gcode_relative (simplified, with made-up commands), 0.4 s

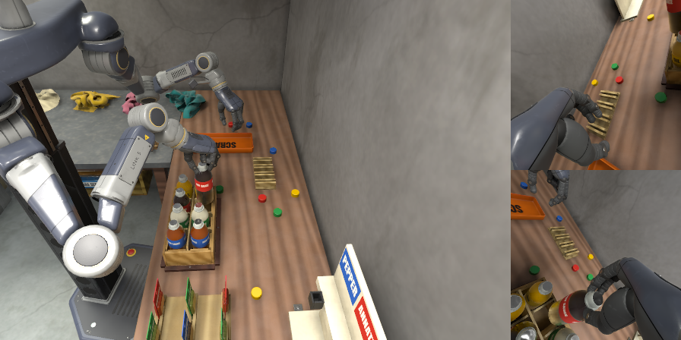R 416 16 257, 8 -1 -100, 75 66 5, 21, tips 15 25 124, 24 61 125, 6 61 125, -10 42 56, -22 41 51. L 425 332 200, 0 0 -100, -86 50 0, 37, tips 15 -21 124, 24 -73 125, 6 -73 125, -10 -41 66, -22 -39 60. Base. Camera 636 -624 834, -8 75 -66, 99 14 4

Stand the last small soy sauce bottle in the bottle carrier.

T1 G91 G1 X-14.6 Y-0.9 Z4.0 A0.3 B-0.3 C0.8 S6.2
T2 G91 G1 X-0.3 Y-0.3 Z0.2 A0.0 B0.0 C0.0 S37.2
